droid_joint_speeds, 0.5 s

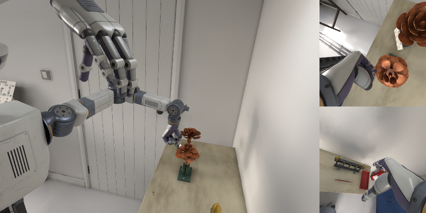R joints 149 -5 -97 48 -67 98 -128, 484 76 1526, 0 0 -100, 100 0 0, 96, tips 15 -12 123, 21 106 124, 4 106 125, -13 107 122, -28 104 102. L joints 61 98 -67 89 93 -87 162, 387 642 1034, 55 -9 -83, 82 -14 56, 0, tips 21 -44 80, 18 -46 124, 6 -44 74, -10 -40 66, -22 -39 60. Torso joints 765. Base. Camera 736 -167 1620, -46 80 -38, 86 51 4

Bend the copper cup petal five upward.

[0.00, 0.01, 0.00, 0.01, 0.00, 0.00, 0.00, 0.00, 0.000, 0.000, 0.000, 0.000, 0.000, 0.000, 0.000, 0.000, 0.000, 0.000, 0.000, 0.000, 0.000, 0.000, 0.000, -0.06, -0.07, -0.07, -0.35, 0.03, 0.13, -0.33, 1.00, 0.000, 0.000, 0.000, 0.000, -0.005, 0.000, 0.000, 0.000, 0.000, 0.000, 0.000, 0.000, 0.000, 0.000, 0.000, 0.000, 0.000, 0.000, 0.000]
